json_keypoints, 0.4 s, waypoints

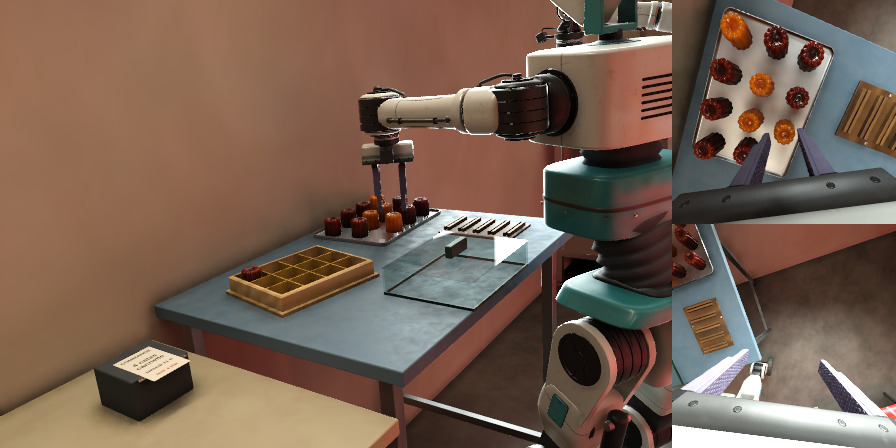R 447 -288 256, 0 0 -100, 0 -100 0, 128. L 597 181 70, 0 0 -100, -57 -82 0, 49. Base. Camera -806 1012 508, 87 -41 -28, -45 -89 -10
{"right": {"points": [446.8, -288.1, 376.2, 446.8, -213.9, 256.3, 446.7, -361.9, 256.1]}, "left": {"points": [597.5, 181.4, 190.2, 577.4, 152.6, 70.3, 617.0, 209.3, 70.0]}, "base": [0.0, 0.0, 0.000]}

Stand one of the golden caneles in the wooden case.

{"right": {"points": [446.9, -288.0, 376.1, 447.0, -213.9, 256.2, 446.8, -361.9, 256.1]}, "left": {"points": [596.7, 180.4, 171.6, 576.2, 151.9, 51.8, 616.4, 208.2, 51.5]}, "base": [-0.2, 0.1, 0.000]}
